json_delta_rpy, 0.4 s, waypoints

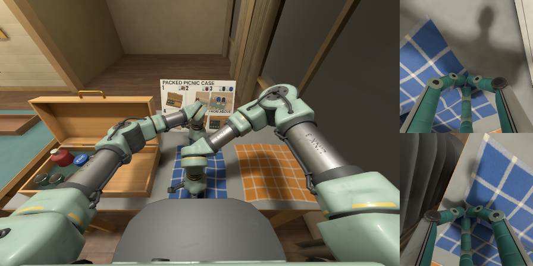R 310 16 811, -10 0 -99, 99 -4 -10, 5, tips 0 -13 144, 9 3 142, -9 4 142. L 566 9 811, 1 0 -100, 100 -4 1, 3, tips 0 10 143, 8 -4 142, -8 -5 142. Base. Head 0 46. Camera 105 -1 1391, 70 0 -72, -1 -100 0

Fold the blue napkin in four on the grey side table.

{"right": {"position": {"x": 2.8, "y": 3.4, "z": 29.3}, "rotation": {"roll": -0.1, "pitch": -0.2, "yaw": -0.1}, "grip": 0.00, "thumb": {"thumb_x": 0.0, "thumb_y": 5.6, "thumb_z": -1.5}, "index": {"index_x": -4.9, "index_y": -1.2, "index_z": -1.1}, "middle": {"middle_x": 4.1, "middle_y": -1.0, "middle_z": -1.0}}, "left": {"position": {"x": -0.6, "y": 5.6, "z": 29.9}, "rotation": {"roll": 0.1, "pitch": 0.5, "yaw": 0.1}, "grip": 0.00, "thumb": {"thumb_x": 0.0, "thumb_y": -1.5, "thumb_z": -0.2}, "index": {"index_x": -3.5, "index_y": 1.5, "index_z": -0.9}, "middle": {"middle_x": 4.1, "middle_y": 2.0, "middle_z": -0.8}}}
